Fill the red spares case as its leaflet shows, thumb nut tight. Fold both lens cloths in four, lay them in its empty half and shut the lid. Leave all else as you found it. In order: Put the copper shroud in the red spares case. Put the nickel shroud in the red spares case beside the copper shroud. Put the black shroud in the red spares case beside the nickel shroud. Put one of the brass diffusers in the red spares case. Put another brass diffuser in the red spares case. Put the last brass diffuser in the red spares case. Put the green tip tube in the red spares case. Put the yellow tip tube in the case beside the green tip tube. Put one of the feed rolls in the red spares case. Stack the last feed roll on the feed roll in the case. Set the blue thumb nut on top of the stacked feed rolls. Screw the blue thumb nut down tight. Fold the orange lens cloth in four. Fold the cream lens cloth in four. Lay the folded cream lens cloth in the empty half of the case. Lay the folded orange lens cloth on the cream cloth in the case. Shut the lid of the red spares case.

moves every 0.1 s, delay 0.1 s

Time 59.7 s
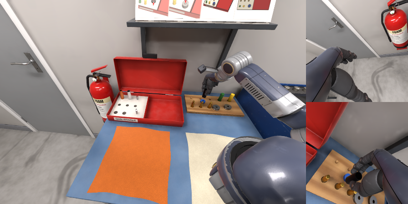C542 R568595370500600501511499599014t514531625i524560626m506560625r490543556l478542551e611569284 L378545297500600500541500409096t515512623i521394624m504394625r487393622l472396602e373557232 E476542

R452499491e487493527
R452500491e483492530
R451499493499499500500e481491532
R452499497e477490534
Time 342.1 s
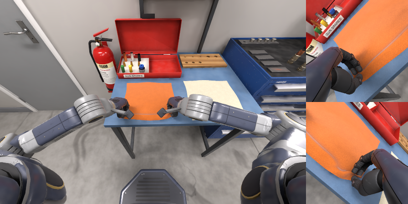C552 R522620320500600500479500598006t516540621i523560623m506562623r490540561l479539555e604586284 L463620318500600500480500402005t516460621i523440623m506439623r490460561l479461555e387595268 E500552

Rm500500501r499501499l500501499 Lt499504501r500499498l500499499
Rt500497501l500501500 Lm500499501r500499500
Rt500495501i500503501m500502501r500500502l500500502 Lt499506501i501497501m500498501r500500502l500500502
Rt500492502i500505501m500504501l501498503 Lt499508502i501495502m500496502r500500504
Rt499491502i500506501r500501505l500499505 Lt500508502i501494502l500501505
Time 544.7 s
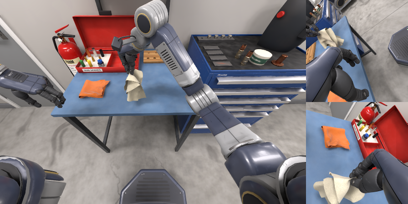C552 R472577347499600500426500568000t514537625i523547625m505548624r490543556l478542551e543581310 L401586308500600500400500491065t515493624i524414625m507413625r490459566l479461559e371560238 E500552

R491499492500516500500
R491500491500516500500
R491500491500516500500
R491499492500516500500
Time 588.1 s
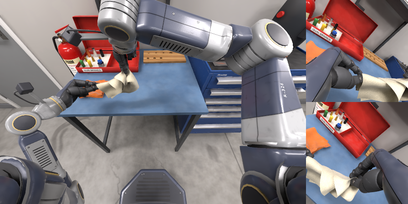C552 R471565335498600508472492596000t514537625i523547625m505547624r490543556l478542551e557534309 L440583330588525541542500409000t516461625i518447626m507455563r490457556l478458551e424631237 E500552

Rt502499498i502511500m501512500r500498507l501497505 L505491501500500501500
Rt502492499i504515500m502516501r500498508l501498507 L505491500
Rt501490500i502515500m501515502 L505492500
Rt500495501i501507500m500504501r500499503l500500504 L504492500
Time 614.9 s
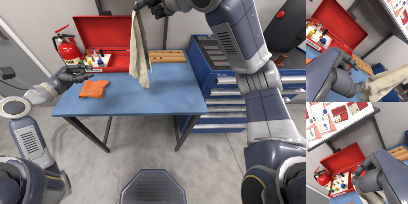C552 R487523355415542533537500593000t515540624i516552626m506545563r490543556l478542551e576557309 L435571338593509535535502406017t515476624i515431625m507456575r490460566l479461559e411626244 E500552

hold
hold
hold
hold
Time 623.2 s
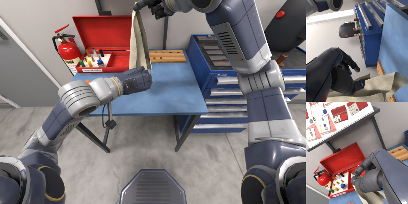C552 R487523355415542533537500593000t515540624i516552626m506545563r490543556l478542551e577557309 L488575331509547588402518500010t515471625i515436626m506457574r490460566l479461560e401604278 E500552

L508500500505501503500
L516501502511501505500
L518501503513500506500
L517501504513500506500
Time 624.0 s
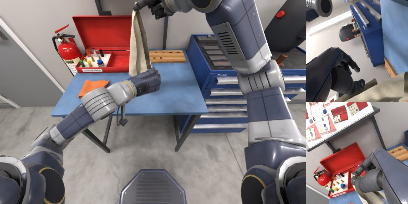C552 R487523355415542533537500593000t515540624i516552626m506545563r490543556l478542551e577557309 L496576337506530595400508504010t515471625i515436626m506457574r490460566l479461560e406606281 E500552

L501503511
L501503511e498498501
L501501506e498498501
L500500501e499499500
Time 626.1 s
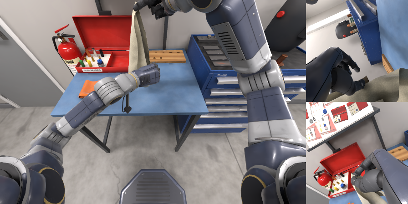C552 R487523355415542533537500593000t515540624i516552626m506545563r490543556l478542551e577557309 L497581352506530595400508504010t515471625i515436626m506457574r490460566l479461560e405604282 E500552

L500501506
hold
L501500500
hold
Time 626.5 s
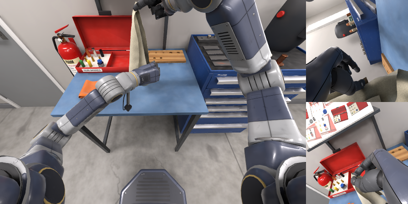C552 R487523355415542533537500593000t515540624i516552626m506545563r490543556l478542551e577556308 L497582354506530595400508504010t515471625i515436626m506457574r490460566l479461560e405604283 E500552

hold
hold
hold
hold
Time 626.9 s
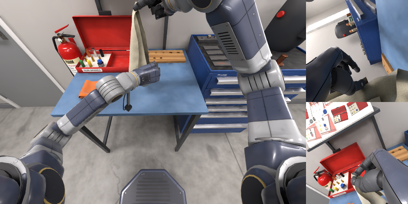C552 R487523355415542533537500593000t515540624i516552626m506545563r490543556l478542551e577556309 L497582354506530595400508504010t515471625i515436626m506457574r490460566l479461560e406604283 E500552

hold
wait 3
Lt500494500i501506500
hold
Lt500494500i501507500
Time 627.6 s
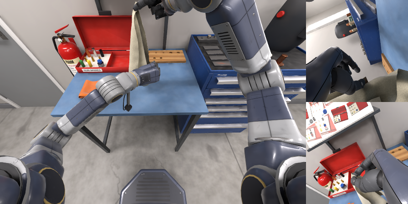C552 R487523355415542533537500593000t515540624i516552626m506545563r490543556l478542551e577557309 L497582354506530595400508504006t515468625i516439626m506457574r490460566l479461560e406604283 E500552

Lt500494500i501506500
Lt500495500i501506500
Lt500495499i501506499
Lt500494500i501506499
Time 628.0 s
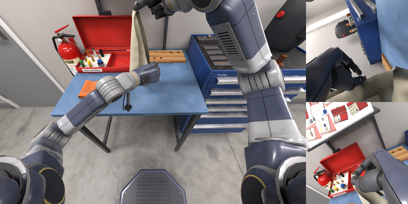C552 R487523355415542533537500593000t515540624i516552626m506545563r490543556l478542551e577557309 L497582354506530595400508504000t515461625i517447626m506457574r490460566l479461560e406604283 E500552

Lt499494500i500505499
Lt500494500i500505499
Lt500494499i500503499
Lt501493497i501507498m500500499r500500499l500500499
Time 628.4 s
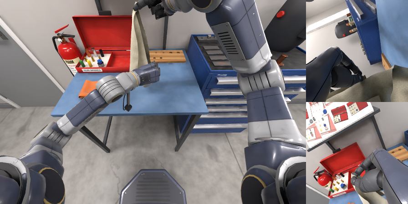C552 R487523355415542533537500593000t515540624i516552626m506545563r490543556l478542551e577557309 L497582354506530595400508504000t515459626i517448626m506457574r490460566l479461560e406604283 E500552

Lt501487496i502512496m500500497r500500497l500500498
Lt501484495i502514495l500500497
Lm500500497r500500497
Lm500500497r500500497l501500497
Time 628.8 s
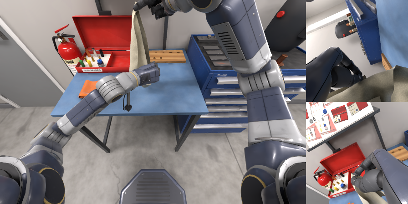C552 R487523355415542533537500593000t515540624i516552626m506545563r490543556l478542551e577557309 L497582354506530595400508504000t514458626i517449625m506456571r490460563l479461557e406604283 E500552

Li502514495m500500497r500500497
Lm500500497r500500497l501499498
Lm500500497r500500497l500500498
Lm500500497l500500498
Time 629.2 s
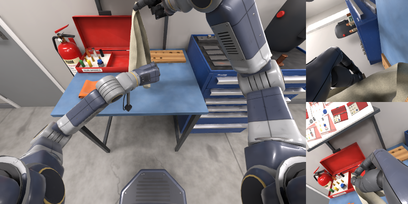C552 R487523355415542533537500593000t515540624i516552626m506545563r490543556l478542551e577557309 L497582354506530595400508504000t514458626i517449625m506456568r490460560l479460554e406604283 E500552

Lm500500497r500499497l500500498
Lm500500497
Lm500499498l500499499
Lr499499499
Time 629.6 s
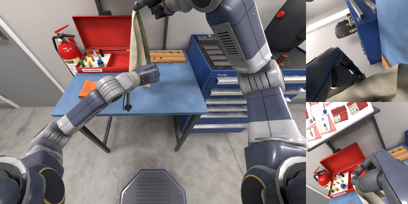C552 R487523355415542533537500593000t515540624i516552626m506545563r490543556l478542551e577557309 L497582354506530595400508504000t514458626i517449625m506456564r491459557l479460552e406604283 E500552

Lt501498499i500501500m500499501r499498500l500499500
Lm500501505r500500504l500500503
Lt502485495i502513495
Lt502483495i503515495m500500501r500500501l500500501
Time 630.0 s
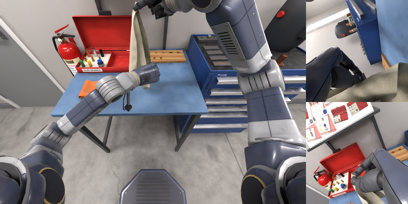C552 R487523355415542533537500593000t515540624i516552626m506545563r490543556l478542551e577557309 L497582354506530595400508504000t514460626i517449626m506456566r490459559l479460553e406604283 E500552

Lm500499497r500499498l500499498
Lm500500497
Lm500500497r500499498l500499498
Lt502487495m500500501r500500501l501500501
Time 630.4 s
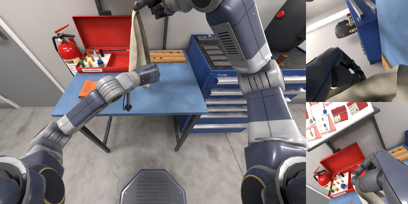C552 R487523355415542533537500593000t515540624i516552626m506545563r490543556l478542551e577557309 L497582354506530595400508504000t514457625i521449626m506456564r490458558l478459552e406604283 E500552

Lt502486495m500499500r499500500l501500500
Lr499500499
Lm500499498l500500499
Lr500499498l500500499
hold
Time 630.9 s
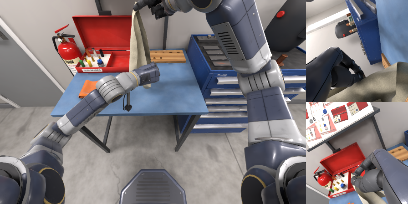C552 R487523355415542533537500593000t515540624i516552626m506545563r490543556l478542551e577557309 L497582354506530595400508504000t515457625i521450626m506455563r490458557l478459552e406604283 E500552

hold
hold
hold
Lt501494497i497505498m500501502r500501502l500500501
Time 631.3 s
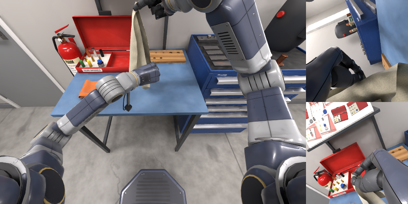C552 R487523355415542533537500593000t515540624i516552626m506545563r490543556l478542551e577557309 L497582354506530595400508504000t515457625i521450626m506455563r490457556l478459551e406604283 E500552

Lm500501504r500501503l501501503
Lt501491497i498510496l501501502
Lt502485496i501515494m500500501
Lm500500498r500499498l500499499
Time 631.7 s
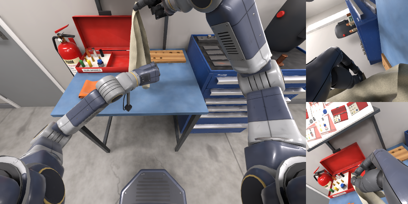C552 R487523355415542533537500593000t515540624i516552626m506545563r490543556l478542551e577557309 L497582354506530595400508504000t513458625i517449626m506456567r490458559l479460554e406604283 E500552

Lm500500497l500499498
Lr500499498
Lm500499498r500500498
Lr500500499l500500499
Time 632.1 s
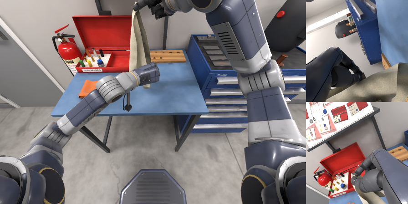C552 R487523355415542533537500593000t515540624i516552626m506545563r490543556l478542551e577557309 L497582354506530595400508504000t513457625i518449626m506455563r490457557l478459552e406604283 E500552

hold
hold
hold
Lr500499499
hold
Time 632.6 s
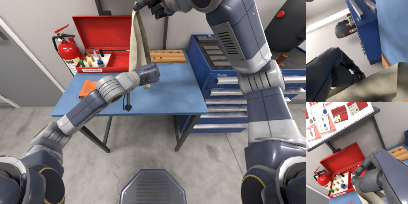C552 R487523355415542533537500593000t515540624i516552626m506545563r490543556l478542551e577557309 L497582354506530595400508504000t513457625i518449626m506455563r490457556l478459551e406604283 E500552

hold
hold
hold
hold
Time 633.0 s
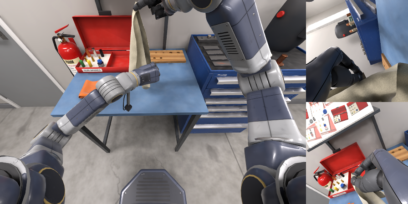C552 R487523355415542533537500593000t515540624i516552626m506545563r490543556l478542551e577557309 L497582354506530595400508504000t513457625i518449626m506455563r490457556l478459551e406604283 E500552

hold
Lt502499499i499501500m500501504r500502503l501501503
Lt501500499i499500500m500502507r500502506l501502505
Lt502492497i501510496m500501507r500502507l501502506
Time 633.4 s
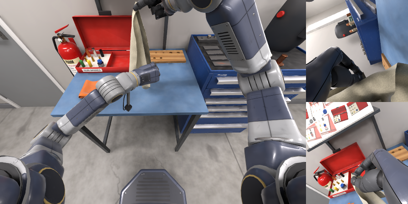C552 R487523355415542533537500593000t515540624i516552626m506545563r490543556l478542551e577557309 L497582354506530595400508504000t514459625i517448626m506456566r490458559l479460553e406604283 E500552

Lt502485495i502514494m500500502r500500502l500500501
Lt503484495i502514494m500500497r500499497l500499498
Lm500500497r500500497l501499498
Lm500500497r500500497l501499498
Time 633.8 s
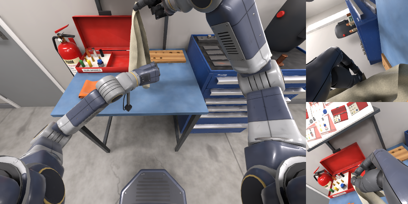C552 R487523355415542533537500593000t515540624i516552626m506545563r490543556l478542551e577557309 L497582354506530595400508504000t513458625i517449625m506456567r490458560l478460554e406604283 E500552

Lt503487496i501510496m500500497r499499497l500499498
Lt503489496i501510497
Lt503485496i502514495m500499498l500499498
R500500499 L500500499
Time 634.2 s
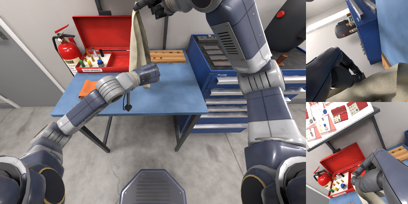C552 R487523355415542533537500593000t515540624i516552626m506545563r490543556l478542551e577557309 L497582354506530595400508504000t512458625i517449626m506456564r490457557l478459552e406604283 E500552

Re500500500 Lm500499499e499498498
Re501499500 Lt504484495e499497495
Re502498499 Li502514495r500499499e500496493
Re503498499 Le501496491
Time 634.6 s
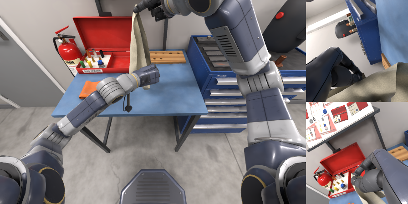C552 R487526355415542533537500593000t515540624i516552626m506545563r490543556l478542551e577558308 L497584354506530595400508504000t512458626i517450625m506455563r490457556l478458551e405605282 E500552

Re504497498 Le501495490
Re504497498 Le501494489
Re504497498 Le501492488
Re504496497 Le501491487
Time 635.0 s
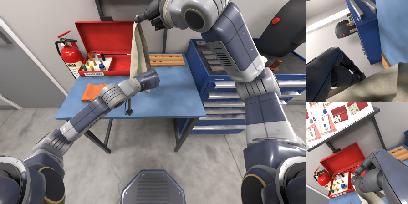C552 R487534355415542533537500593000t515540624i516552626m506545563r490543556l478542551e579564308 L497592354506530595400508504000t512458625i517450625m506455563r490457556l478458551e406610276 E500552

Re504495497 Le502490487
Re504496496 Le502489487
Re504496496 L500500499e502488487
Re504495495 Le502487488
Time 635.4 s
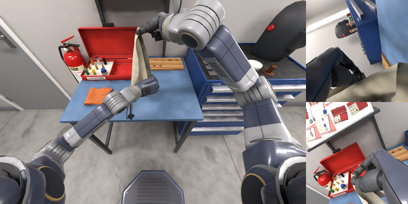C552 R487542355415542533537500593000t515540624i516552626m506545563r490543556l478542551e580571306 L497600354506530595400508504000t512458625i517450625m506455563r490457556l478458551e407615271 E500552

Re504495495 Le502487489
Re503495495 Le502487490
Re503496495 Le501488491
Re502496496 L500499499e501489493
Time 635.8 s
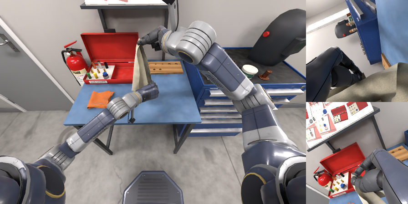C552 R487550355415542533537500593000t515540624i516552626m506545563r490543556l478542551e582577304 L497609354506530595400508504000t512458625i517450625m506455563r490457556l478458551e408618266 E500552

Re502497497 Le501491495
R500499499e501497497 Le501492496
hold
hold
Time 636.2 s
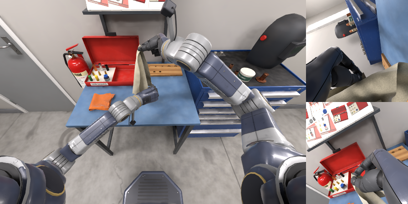C552 R487555355415542533537500593000t515540624i516552626m506545563r490543556l478542551e583581303 L497614354506530595400508504000t512458625i517450625m506455563r490457556l478458551e408620263 E500552

hold
L500498499
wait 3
Lt504499499i499500500m500501504r500502504l501501503
R500499498 L500499498t504490497i501509497m500501506r500502505l501502504
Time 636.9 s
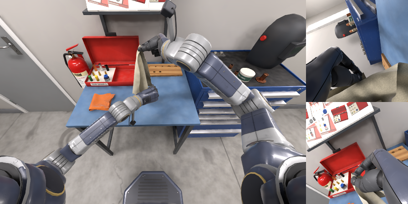C552 R487555355415542533537500593000t515540624i516552626m506545563r490543556l478542551e583580303 L497614354506530595400508504000t512458625i517450625m506455563r490457556l478458551e408619263 E500552

R501499496 L500499496t504485496i502514495m500501504r500501503 B502500500
R501499493 L501499494t504483495i503515494m500500499r500499499l500500499 B505501500
R501499491 L501500492m500500497r500499497 B508501500
R500500490 L501500490t504484495m500500497 B510501500
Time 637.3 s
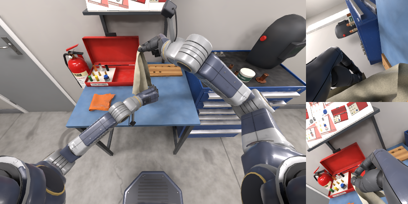C552 R487555353415542533537500593000t515540624i516552626m506545563r490543556l478542551e583581304 L497613353506530595400508504000t512457625i519450625m506456567r490458559l479460553e408620262 E500552

R501500488 L501500488m500500497r500499498l500499498 B512501500
R502499486 L502500486m500499498 B513501500
R502499484 L502499484m500499498 B514502500
R502499483e503498498 L502499484r500500499 B515502500
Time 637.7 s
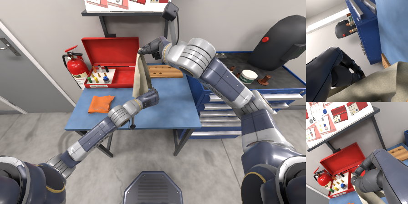C552 R488555348415542533537500593000t515540624i516552626m506545563r490543556l478542551e583581303 L498614347506530595400508504000t513456625i521450625m506455564r490457557l478458551e410623257 E500552

R501499484e504497498 L501499484 B515502500
R501499485 L501499485 B514501500
R502500486 L501500486 B513501500
R501499487 L502499487 B512501500
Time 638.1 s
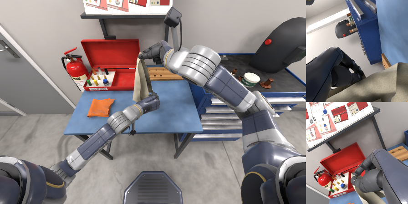C552 R488556342415542533537500593000t515540624i516552626m506545563r490543556l478542551e585581301 L498615342506530595400508504000t513456625i521451625m506455563r490457556l478458551e411624251 E500552

R501499489 L502499489 B510501500
R500499491 L501500491 B508501500
R500499493 L500500494 B505501500
L500499496
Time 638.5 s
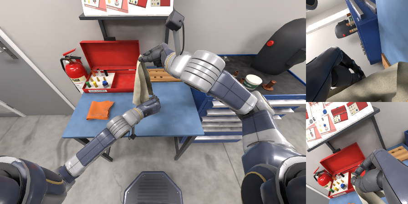C552 R489556338415542533537500593000t515540624i516552626m506545563r490543556l478542551e584581302 L499615337506530595400508504000t512456625i521451625m506455563r490457556l478458551e412626247 E500552

hold
hold
hold
hold
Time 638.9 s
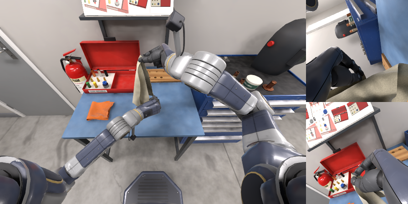C552 R489556337415542533537500593000t515540624i516552626m506545563r490543556l478542551e584581302 L499614337506530595400508504000t512456625i521451625m506455563r490457556l478458551e412626247 E500552

Lm500501502r500500502l501500502
Lm500501501r500500501l501500501
R500499498
Lm500500499r500500499l500500499
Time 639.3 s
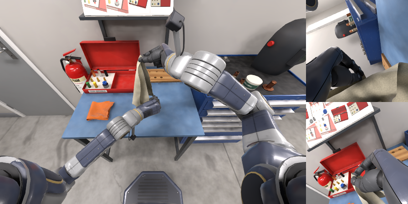C552 R489556337415542533537500593000t515540624i516552626m506545563r490543556l478542551e584581302 L499615337506530595400508504000t512456625i521451625m506455564r490457557l479459552e412626247 E500552

hold
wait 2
Lm500500499
Lt504490497i498510496m500500501r500500501l500500501
Lt503501499i496501499m500502504r500503503l501501503
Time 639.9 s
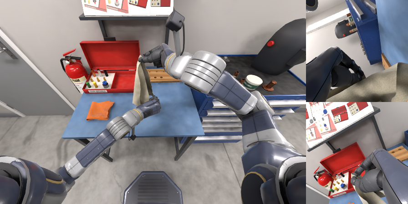C552 R489556337415542533537500593000t515540624i516552626m506545563r490543556l478542551e584581302 L499614337506530595400508504000t512456625i521451625m506455563r490457556l478459551e412626247 E500552

Lt503507499i495489501m500503508r500502506l501502507
Lt503510500i497488501m500501509l500501504
Lt502507500i498492500r500500503
Lm500500502r500500502l500500502
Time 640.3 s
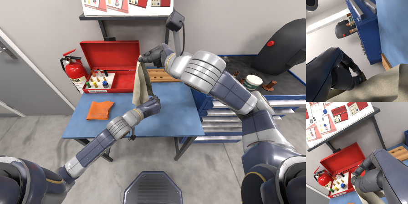C552 R489556337415542533537500593000t515540624i516552626m506545563r490543556l478542551e584581302 L499614337506530595400508504000t515464625i516441626m506458572r490460562l478460557e412626247 E500552

Lm500499502r500500502
Lr500500502
Lr500500502l500500501
Lt501502500i500499500
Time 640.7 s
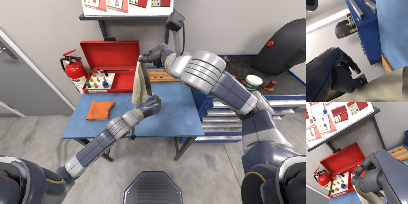C552 R489556337415542533537500593000t515540624i516552626m506545563r490543556l478542551e584581302 L499614337506530595400508504003t515466625i516440626m506457574r490460564l478460558e412626247 E500552

Lt500506500i499495500
hold
hold
Li500498500
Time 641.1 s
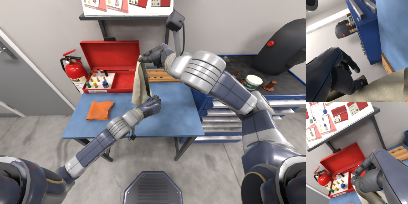C552 R489556337415542533537500593000t515540624i516552626m506545563r490543556l478542551e584581302 L499614337506530595400508504009t515471625i515437626m506456575r490460566l478460559e412626247 E500552

hold
L500499498
L500497493
L499496487
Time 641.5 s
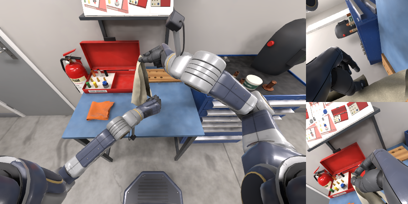C552 R489556337415542533537500593000t515540624i516552626m506545563r490543556l478542551e584581302 L499614337506530595400508504011t515472625i515435625m506456575r490460566l478460559e412626247 E500552

L498495483
L499494482
L499494483
L499495483
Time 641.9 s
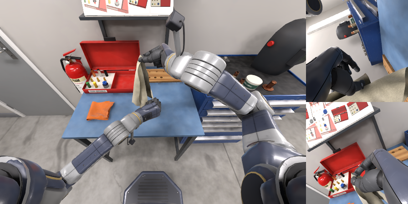C552 R489556337415542533537500593000t515540624i516552626m506545563r490543556l478542551e584581302 L498612330506530595400508504011t515472625i515435625m506456575r490460566l478460559e411625243 E500552

L499495483
L499494483
R501499499503496498500 L495496486500502500500
R501499500506491495500 L490499490500504501500
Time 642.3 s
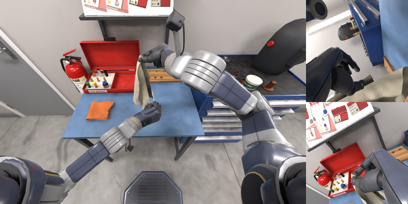C552 R489556337415542533537500593000t515540624i516552626m506545563r490543556l478542551e584581302 L498610323506530595400508504011t515472625i515435625m506456575r490460566l478460559e409625239 E500552

R501499501507488494500 L487501492500506501500
R501499502507488494500 L487501492500506501500
R501499502507488494500 L487500492500506501500
R501499501508488493500e514498491 L487500492500506500500
